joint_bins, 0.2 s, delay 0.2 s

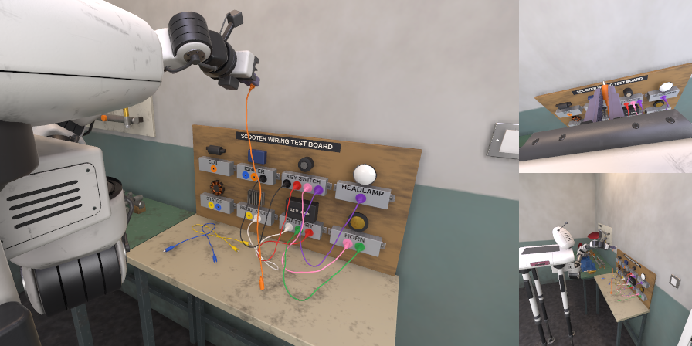R joints -68 111 39 126 -69 -85 -65, 686 -14 587, 96 0 -27, 0 -100 -1, 12. Torso joints 631. Base. Camera 84 -361 563, 84 44 -30, 47 -88 3

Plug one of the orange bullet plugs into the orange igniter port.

125 119 143 130 118 129 133 0 128 128 128 128
